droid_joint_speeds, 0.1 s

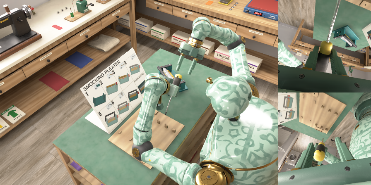R joints 132 67 -75 115 -81 108 -91, 382 -210 336, 10 54 -83, -86 -38 -35, 50. L joints 83 -7 -32 105 133 -135 -126, 387 -101 296, -12 -70 -70, 99 -9 -8, 28. Torso joints 249. Base. Camera 107 659 1097, 37 -60 -71, -87 -49 -4

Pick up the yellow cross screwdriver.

[-0.06, -0.13, 0.24, -0.02, 0.19, -0.23, -1.65, 0.54, -0.04, -0.01, 0.01, 0.01, -0.08, 0.08, -0.14, 1.00, 0.007, 0.000, 0.000, 0.00]
